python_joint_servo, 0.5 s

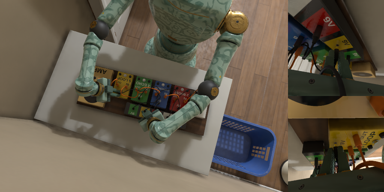R joints 92 14 -59 47 142 -126 -44, 622 -85 891, -30 51 -81, -85 -53 -1, 10. L joints 94 13 -62 43 142 -124 -44, 633 87 894, -28 -50 -82, 88 -48 -1, 10. Torso joints 200. Base. Camera 725 133 1944, -15 -9 -98, -51 86 0
right.servo_j([1.600, 0.247, -1.022, 0.815, 2.485, -2.202, -0.769])
right.gripper.move(0.010)
left.servo_j([1.643, 0.230, -1.076, 0.747, 2.484, -2.166, -0.774])
left.gripper.move(0.010)
torso.move(0.200)
base.move(0.000, 0.000, 0.000)

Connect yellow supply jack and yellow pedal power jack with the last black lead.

right.servo_j([1.579, 0.237, -1.016, 0.795, 2.453, -2.183, -0.806])
right.gripper.move(0.000)
left.servo_j([1.624, 0.217, -1.071, 0.717, 2.455, -2.150, -0.812])
left.gripper.move(0.000)
